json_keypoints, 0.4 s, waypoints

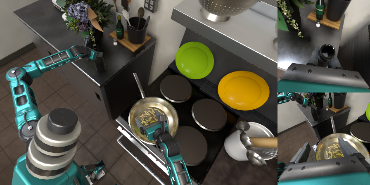R 474 33 200, 21 84 -50, 97 -24 0, 94. L 523 591 128, 68 27 -68, 37 -93 0, 30. Camera 235 -146 930, 34 37 -86, 79 -61 5
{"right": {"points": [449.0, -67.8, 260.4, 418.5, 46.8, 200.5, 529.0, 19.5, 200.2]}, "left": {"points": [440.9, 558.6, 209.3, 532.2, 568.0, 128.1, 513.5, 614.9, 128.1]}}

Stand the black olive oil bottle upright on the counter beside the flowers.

{"right": {"points": [449.0, -67.5, 261.2, 419.0, 47.2, 201.2, 529.4, 19.3, 200.9]}, "left": {"points": [439.5, 558.4, 205.7, 525.2, 580.5, 124.1, 518.1, 599.2, 124.1]}}
